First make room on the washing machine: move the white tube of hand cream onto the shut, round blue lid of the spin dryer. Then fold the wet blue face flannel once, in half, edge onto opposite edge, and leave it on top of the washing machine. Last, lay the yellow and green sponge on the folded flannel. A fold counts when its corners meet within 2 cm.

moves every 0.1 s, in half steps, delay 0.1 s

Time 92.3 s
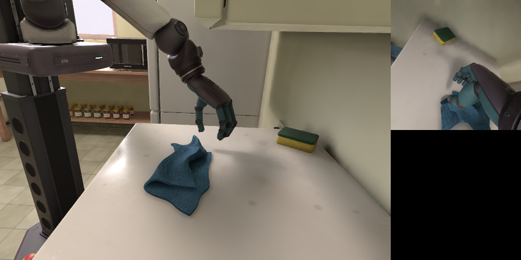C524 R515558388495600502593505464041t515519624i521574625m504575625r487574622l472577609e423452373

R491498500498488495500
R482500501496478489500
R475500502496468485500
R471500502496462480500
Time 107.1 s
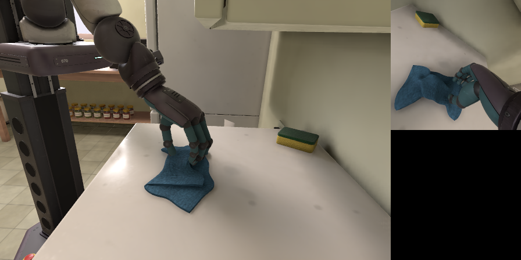C524 R496558357501600500597499474036t515521624i521572625m504572625r487573622l472574609e423434384

R412518476501500507500
R418522478501500507500e481498494
R437532485e484512482
R462540492e482526472
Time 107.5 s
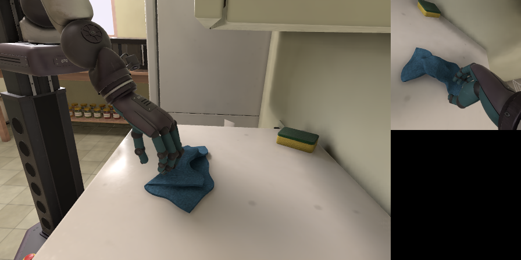C524 R483562353497600501597503474036t515521624i521572625m504572625r487573622l472574609e419434383

R482538496e482532468
R494530499e485530474
R496516494e496518485
R498506490e508508497
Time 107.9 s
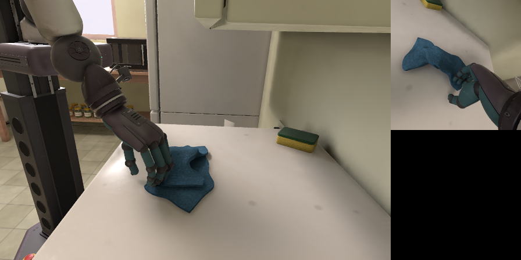C524 R481567352497600501597503474036t515521624i521572625m504572625r487573622l472574609e416439378

R495502476m500501500e520504505
R492502464e527504508
R491502452e530506507
R491502448i499501500e529510504
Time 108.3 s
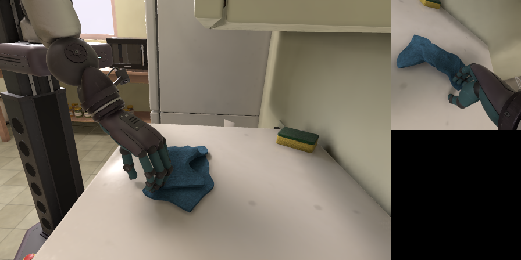C524 R480567347497600501597503474036t515521624i522572625m504572625r487573622l472574609e419439379

R489502447e526512501
R489502447e522514499
R489500447e519516497
R490500449e517518497
